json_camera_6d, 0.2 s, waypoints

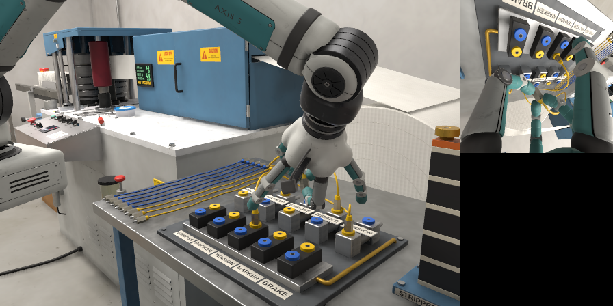R 126 55 658, -2 63 77, -8 -77 63, 20, tips 0 -18 132, 91 -30 145, 11 14 133, -11 15 132, -89 -29 145. Base. Camera 1189, -3 -97 -26
{"arm": {"position": [0.126, 0.055, 0.658], "rotation": [-0.997, 0.047, -0.067, -0.079, -0.772, 0.631], "gripper": 0.020, "thumb": [0.000, -0.018, 0.132], "index": [0.091, -0.030, 0.145], "middle": [0.011, 0.014, 0.133], "ring": [-0.011, 0.015, 0.132], "little": [-0.089, -0.029, 0.145]}, "base": [0.000, 0.000, 0.000]}

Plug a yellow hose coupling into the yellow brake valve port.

{"arm": {"position": [0.127, 0.076, 0.662], "rotation": [-0.994, 0.058, -0.095, -0.105, -0.771, 0.628], "gripper": 0.007, "thumb": [0.000, -0.015, 0.129], "index": [0.091, -0.030, 0.145], "middle": [0.005, 0.011, 0.129], "ring": [-0.004, 0.013, 0.128], "little": [-0.089, -0.029, 0.145]}, "base": [0.000, -0.001, 0.000]}
